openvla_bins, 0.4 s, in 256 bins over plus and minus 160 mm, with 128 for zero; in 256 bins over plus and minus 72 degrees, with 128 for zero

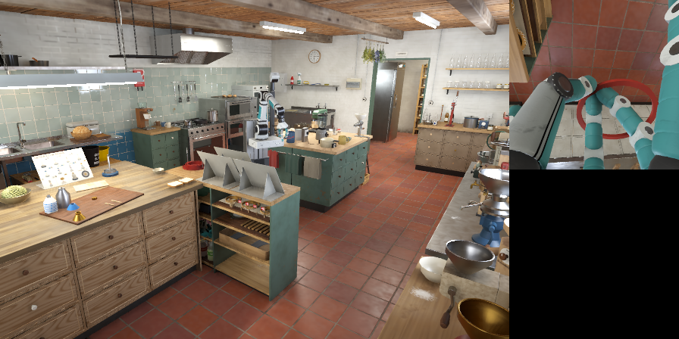R 274 -297 3040, 18 94 30, 98 -19 3, 4, tips 0 -9 147, 96 -31 142, 7 8 147, -7 8 147, -89 -29 145. Base. Camera 975, 0 -96 -30

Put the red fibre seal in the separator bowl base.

128 128 128 128 128 128 0 128 128 128 128 128 128 128 128 128 128 128 128 128 128 128 41 80 129
